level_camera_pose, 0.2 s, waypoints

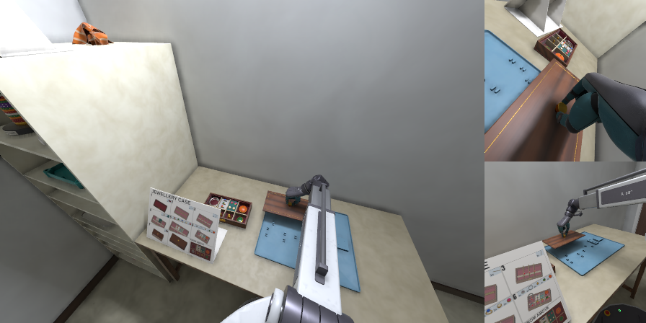R 288 821 613, 0 100 1, -94 0 34, 1, tips 14 32 121, 16 64 122, 7 32 70, -8 28 64, -17 31 56. Base. Camera 934, 0 63 78, 100 0 0
R572705403500600501406500534001t500500500i500500500m500500500r500500500l500500500 B500500500

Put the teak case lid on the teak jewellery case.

R560704407500600501405500533000t506530486i505471489m500499501r500500499l501500501
